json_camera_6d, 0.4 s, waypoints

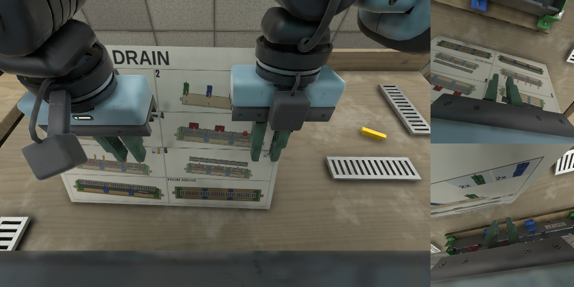R 74 12 287, 0 72 69, 100 1 -1, 18. L -127 14 287, 0 55 83, -100 0 0, 18. Base. Head 0 56. Camera 415, 0 -56 -83
{"right": {"position": [0.074, 0.012, 0.287], "rotation": [0.009, -0.693, 0.721, 1.000, 0.006, -0.007], "gripper": 0.018}, "left": {"position": [-0.127, 0.014, 0.287], "rotation": [-0.003, 0.833, -0.553, -1.000, -0.003, 0.002], "gripper": 0.018}, "base": [0.000, 0.000, 0.000], "head": [0.000, 0.978]}

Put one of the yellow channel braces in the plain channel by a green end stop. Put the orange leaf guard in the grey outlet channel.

{"right": {"position": [0.101, -0.001, 0.277], "rotation": [0.121, -0.690, 0.714, 0.992, 0.107, -0.065], "gripper": 0.023}, "left": {"position": [-0.169, 0.011, 0.283], "rotation": [0.092, 0.830, -0.550, -0.996, 0.075, -0.052], "gripper": 0.021}, "base": [0.000, 0.000, 0.000], "head": [-0.003, 0.978]}
